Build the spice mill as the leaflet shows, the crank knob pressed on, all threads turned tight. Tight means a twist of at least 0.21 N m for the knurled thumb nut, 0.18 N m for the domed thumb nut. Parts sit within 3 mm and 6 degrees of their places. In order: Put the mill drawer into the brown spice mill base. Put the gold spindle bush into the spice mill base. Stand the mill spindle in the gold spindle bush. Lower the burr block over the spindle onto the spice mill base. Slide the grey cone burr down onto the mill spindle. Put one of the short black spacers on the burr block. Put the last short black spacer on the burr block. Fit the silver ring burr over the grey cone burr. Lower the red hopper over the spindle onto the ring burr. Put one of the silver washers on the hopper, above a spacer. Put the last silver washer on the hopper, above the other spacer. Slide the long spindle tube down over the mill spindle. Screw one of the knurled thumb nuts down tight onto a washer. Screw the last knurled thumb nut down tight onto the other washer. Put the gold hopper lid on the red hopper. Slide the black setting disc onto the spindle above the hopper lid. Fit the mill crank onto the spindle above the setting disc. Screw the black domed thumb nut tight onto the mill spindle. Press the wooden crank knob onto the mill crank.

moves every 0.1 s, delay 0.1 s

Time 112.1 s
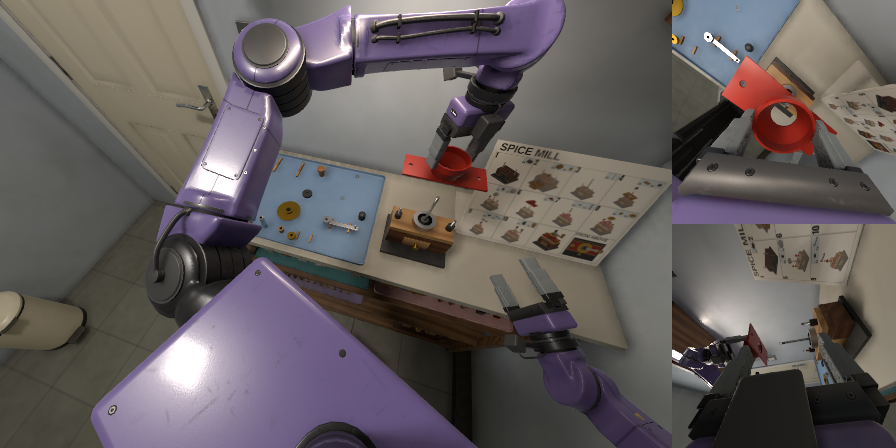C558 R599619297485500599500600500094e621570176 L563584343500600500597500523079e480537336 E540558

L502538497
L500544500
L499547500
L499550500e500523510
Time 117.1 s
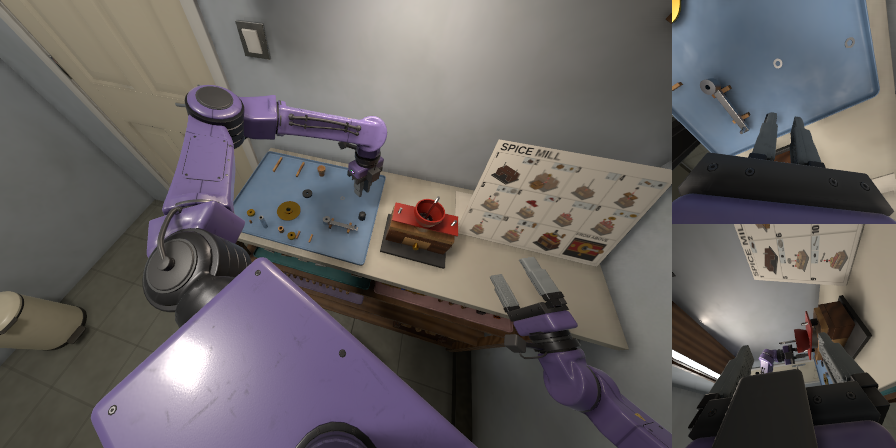C558 R599619297485500599500600500094e621570176 L519643372500600500580500560022e443563346 E540558

L469521520500493500500e484512497
L483511511501496500500
L492505505
L498501502
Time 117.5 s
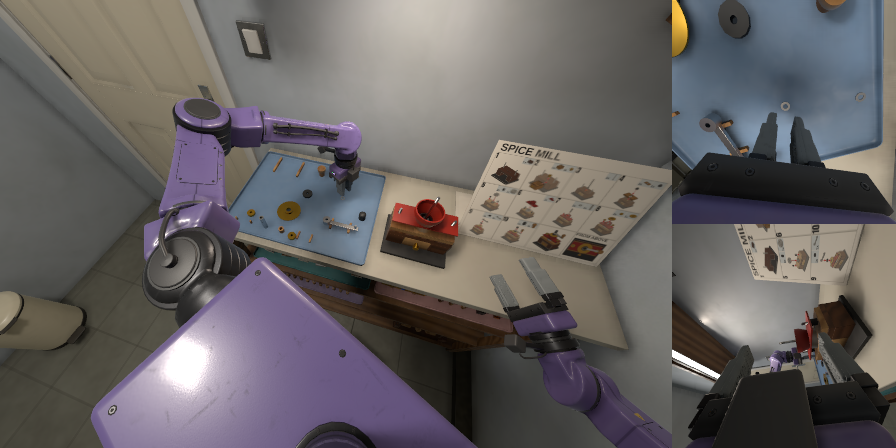C558 R599619297485500599500600500094e621570176 L506652380500600499573500568022e436567345 E540558

hold
hold
hold
L501504500
L501508500
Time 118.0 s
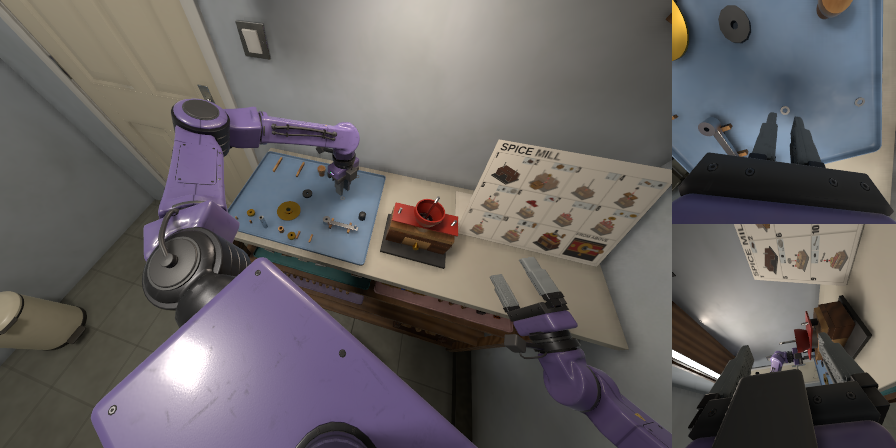C558 R599619297485500599500600500094e621570176 L506652380500600500573500569022e436567345 E540558

L500517500
L500523501
L499525502
L500522502
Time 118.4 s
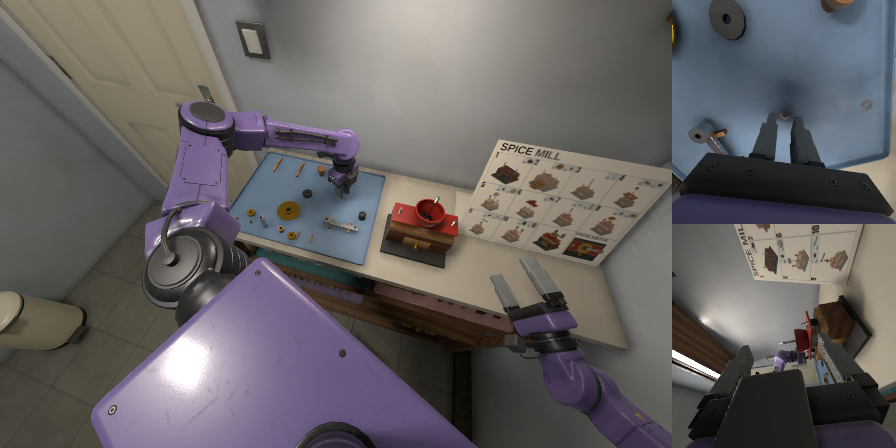C558 R599619297485500599500600500094e621570176 L506658381500600500572500569022e437568346 E540558

L500516501
L500510500
hold
hold
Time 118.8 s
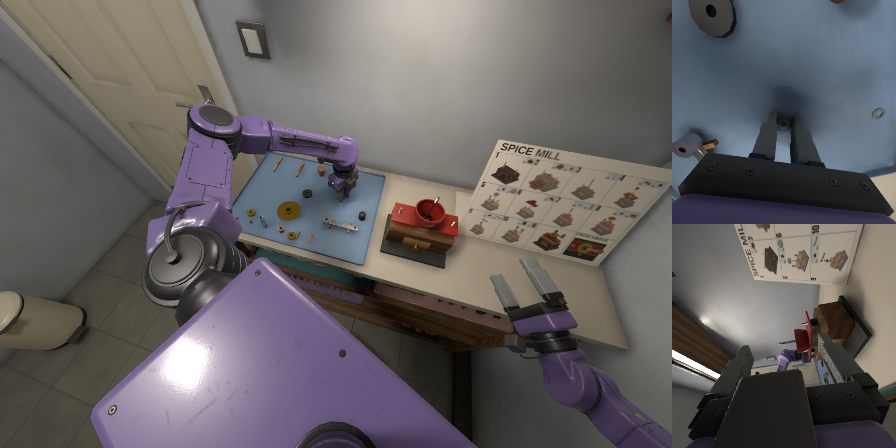C558 R599619297485500599500600500094e621570176 L506663381500600500573500569022e439570346 E540558

hold
L500501500500500500492
hold
L500501500500500500494
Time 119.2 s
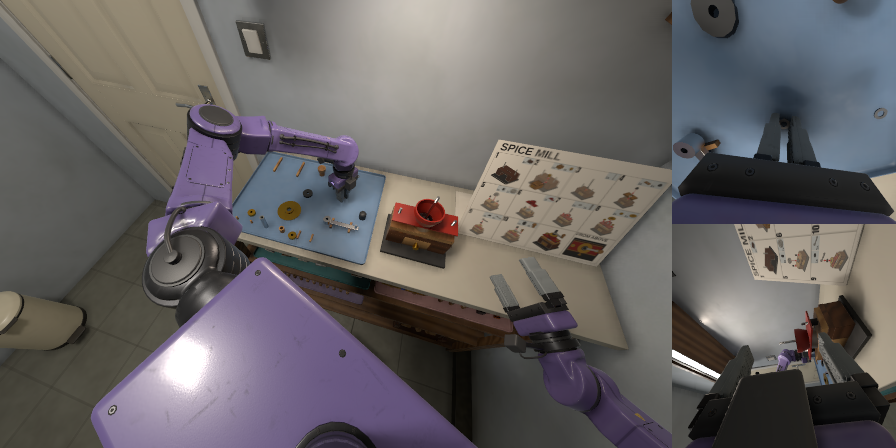C558 R599619297485500599500600500094e621570176 L506663381500600500573500569015e440570346 E540558

hold
L500500500500500500494
L500495500
L500486500
L500471500
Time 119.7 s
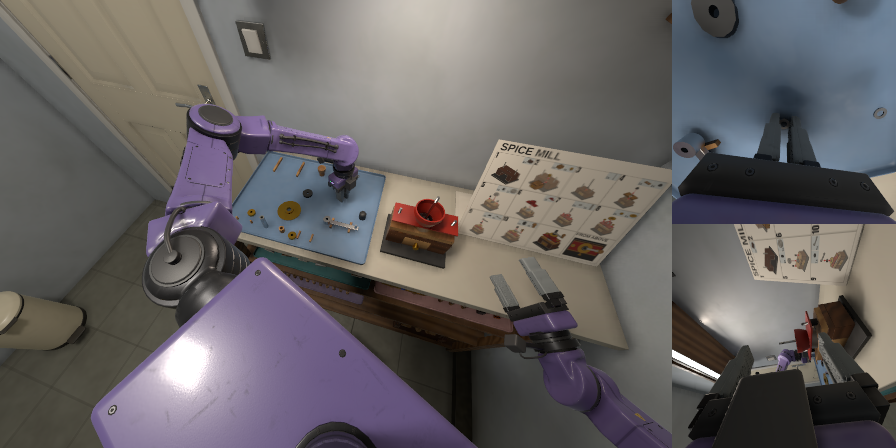C558 R599619297485500599500600500094e621570176 L506662381500600500573500569015e439570346 E540558

L500458500e489489497
L502449499e488486496
L506446496e493484497
L516449490e501484499
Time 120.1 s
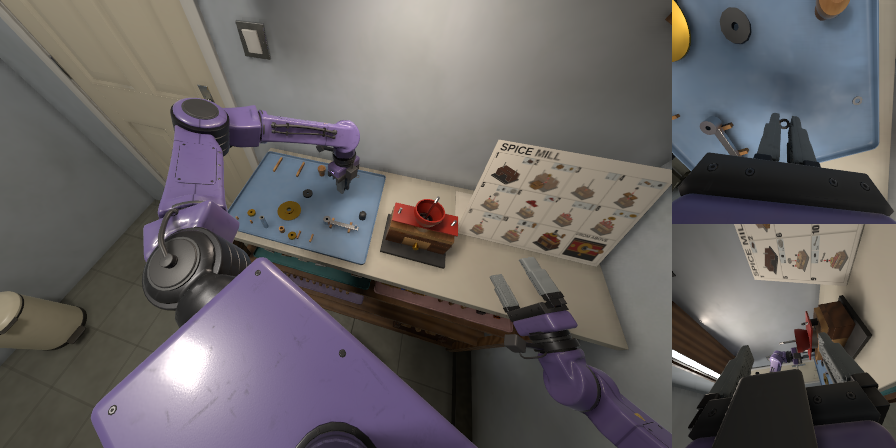C558 R599619297485500599500600500094e621570176 L506649381500600500572499569015e436567345 E540558

L529454483
L544459474
L554463468
L559465464
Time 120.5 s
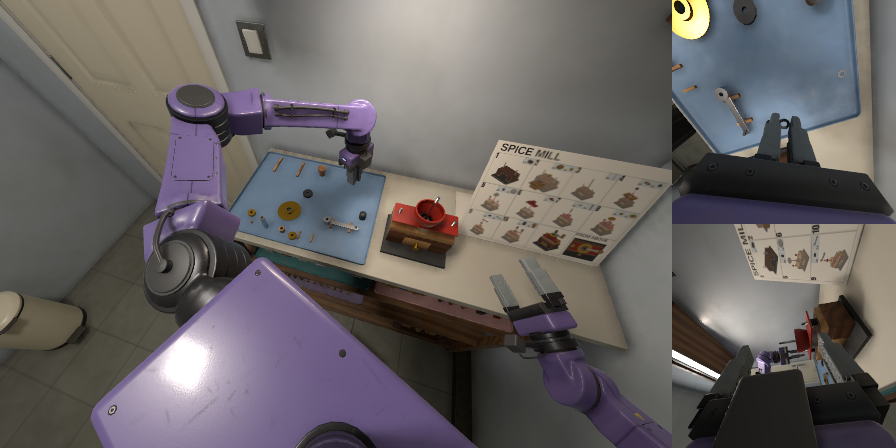C558 R599619297485500599500600500094e621570176 L517633375500600500572500569015e439561345 E540558

L560467463e548481502
L560467463e550482499
L561466463e552482495
L561466464e554481491
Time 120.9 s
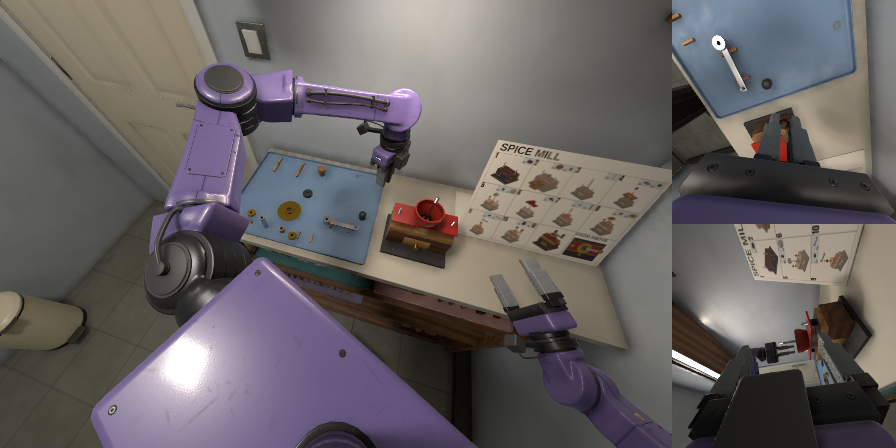C558 R599620297485500599500600500094e621570176 L537621362500600500572500569015e454553346 E540558

L561466463e555482487
L561467463e556482482
L561466463e557485478
L560467463e557487473
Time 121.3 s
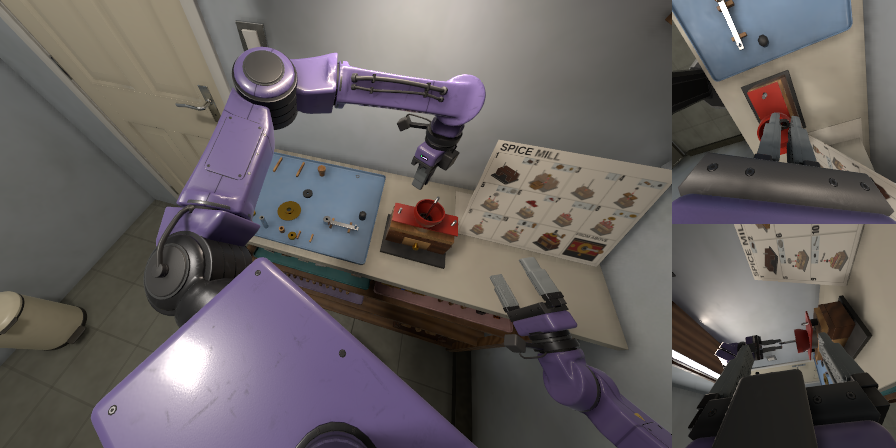C558 R599619297485500599500600500094e621570176 L561608349499600500572500569015e478545340 E540558

L559468464e556492470
L553477467
L544488473
L529508482
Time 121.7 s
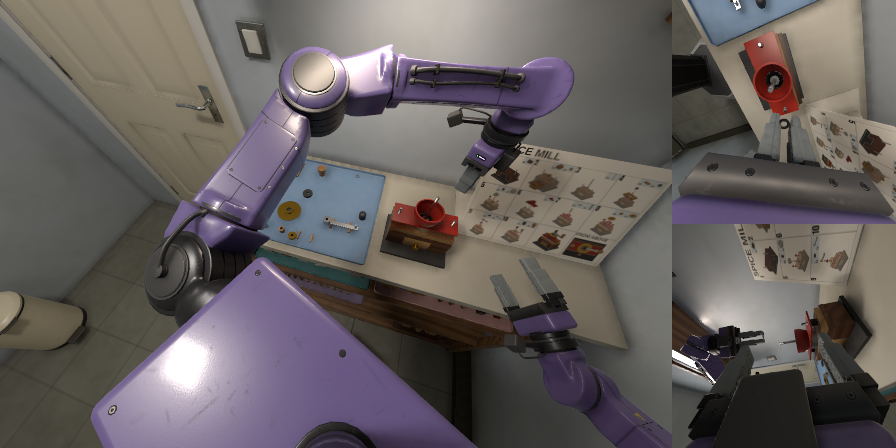C558 R599619297485500599500600500094e621570176 L578600338500600500572500569015e492543333 E540558

L515525491
L505538497
L501544500
L500546500e502522507
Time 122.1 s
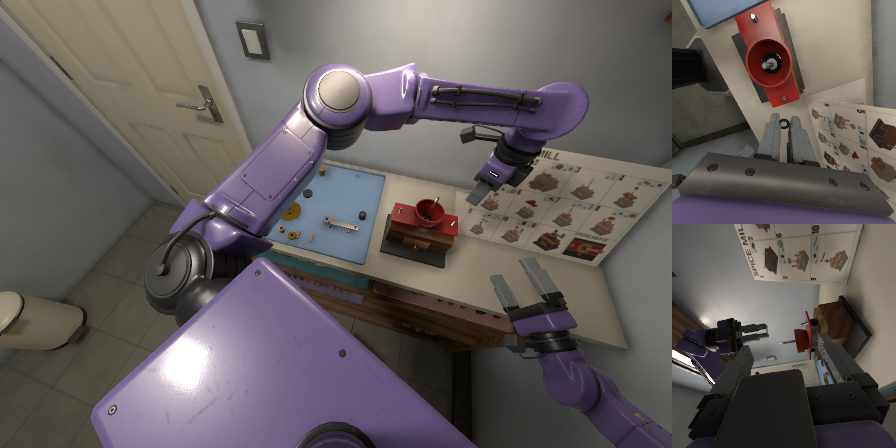C558 R599619297485500599500600500094e621570176 L584608335500600500572500569015e500546328 E540558

L500545500
L500540500500500500500
L500533500
L499524500
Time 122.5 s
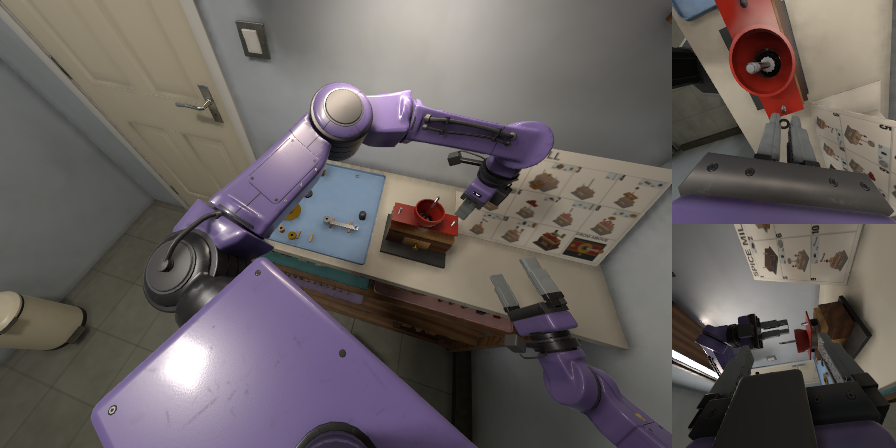C558 R599619297485500599500600500094e621570176 L584623335500600500572500569015e501553330 E540558

L500516500
L500510500
L500506500
hold
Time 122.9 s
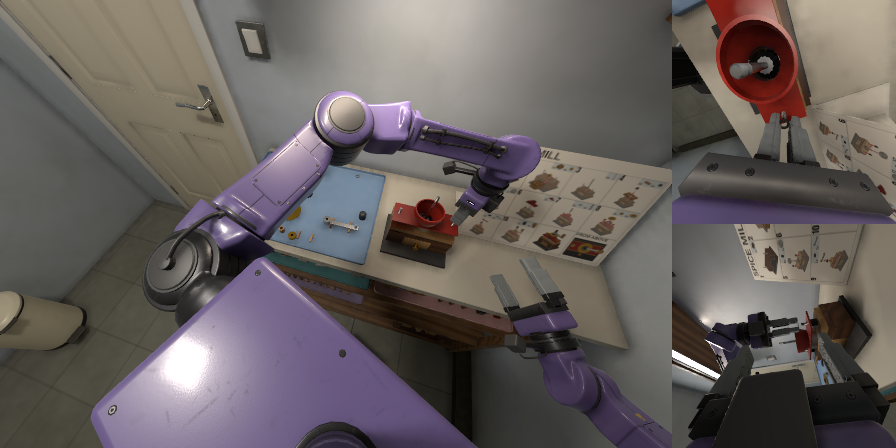C558 R599619297485500599500600500094e621570176 L584629335500600500572500569015e502556330 E540558

L499502500
hold
hold
hold
L500500500
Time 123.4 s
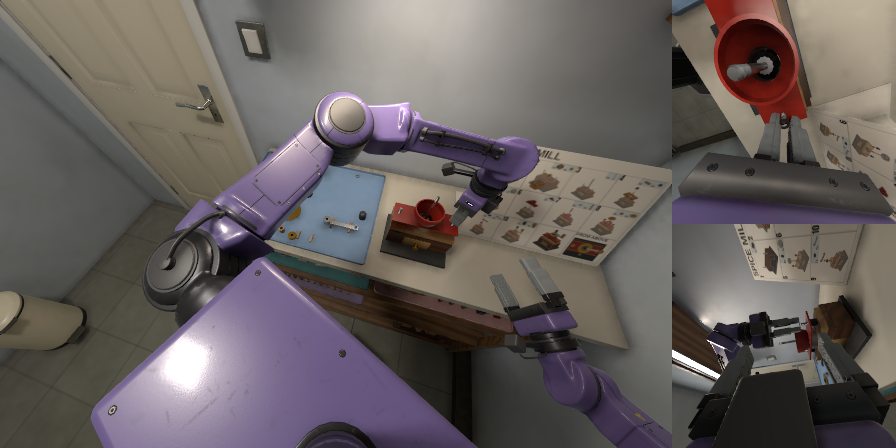C558 R599619297485500599500600500094e621570176 L584629335500600500572500569015e502557331 E540558

L500501500
L500503500
L499506500
L499509500
L500512500
L500512500
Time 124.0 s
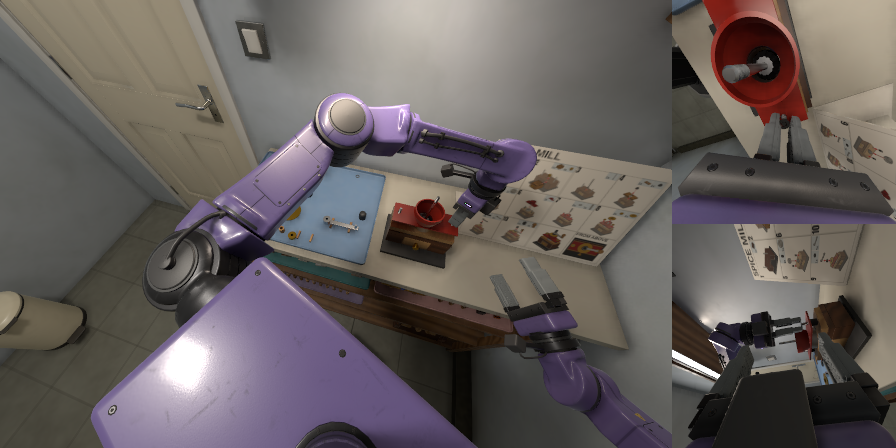C558 R599619297485500599500600500094e621570176 L584631335500600500572500569015e502557331 E540558

L500510500
hold
hold
hold
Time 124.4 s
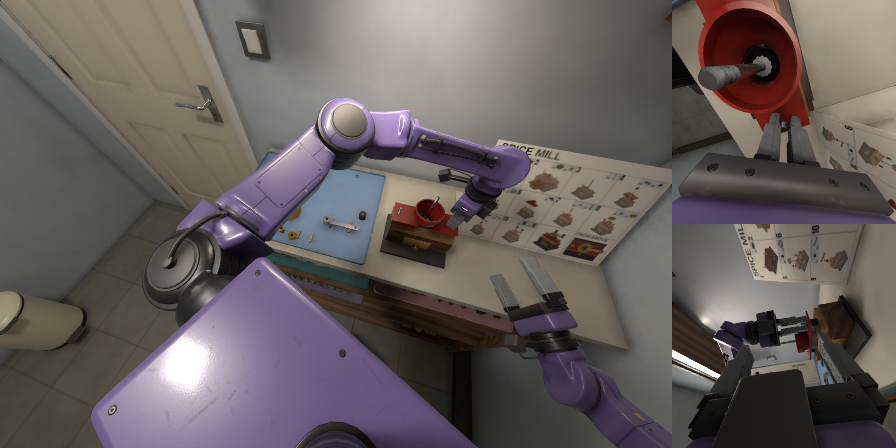C558 R599619297485500599500600500094e621570176 L584634335500600500572500569015e502559331 E540558

L500500500500500500510
L500500500500500500508
hold
hold
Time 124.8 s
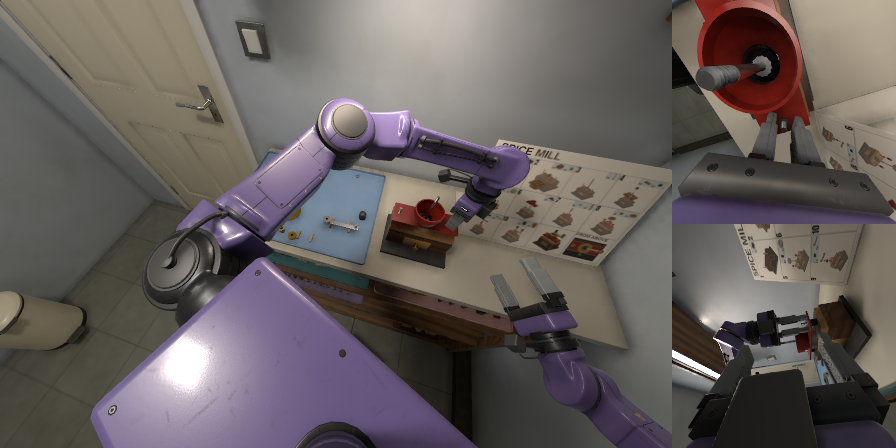C558 R599619297485500599500600500094e621570176 L584635335500600500572500569023e502559331 E540558

L500499500
L500493500
L500485500e496497502
L500471500e495489501
L499459501e495483500
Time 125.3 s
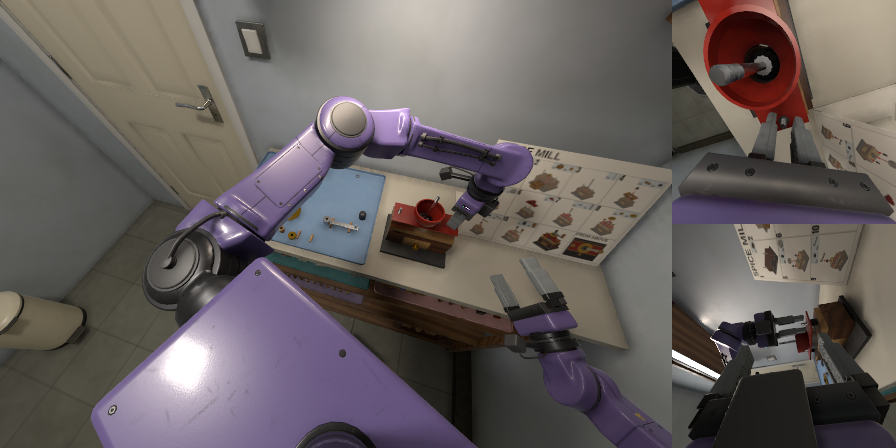C558 R599619297485500599500600500094e621570176 L584630335500600500572500569023e502558331 E540558

L498451502
L495451505500499500500
L487462514500497500500
L477477526500494500500
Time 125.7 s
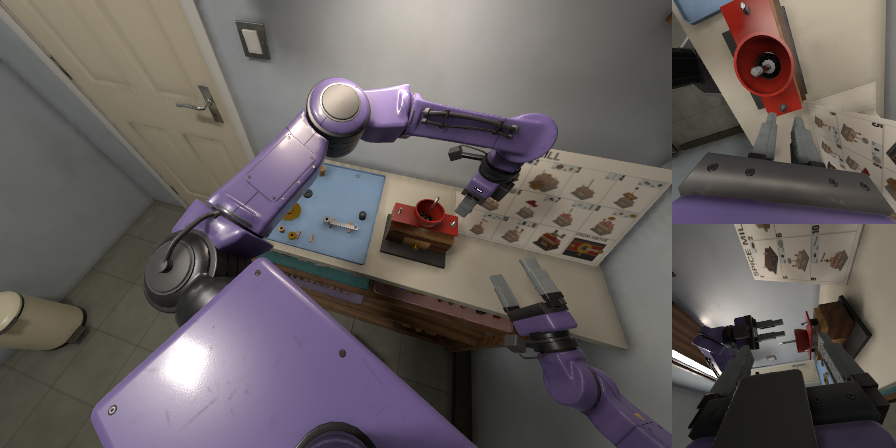C558 R599619297485500599500600500094e621570176 L583616336500600500572500569023e500552331 E540558

L466495541500492500500e469497520
L457508551499490500500e463503524
L452516557499489501500e460508524
L451518558500488501500e460508521
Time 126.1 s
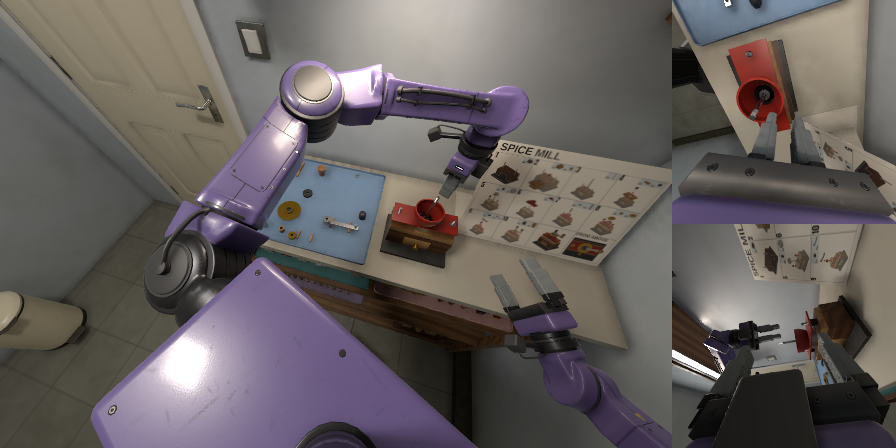C558 R599619297485500599500600500094e621570176 L571614350500600500565500576023e490549336 E540558

L451517557500488501500e462509518
L451517557500488500500e464510516
L451517557500488500500e467511513
L451518558500488500500e469512510
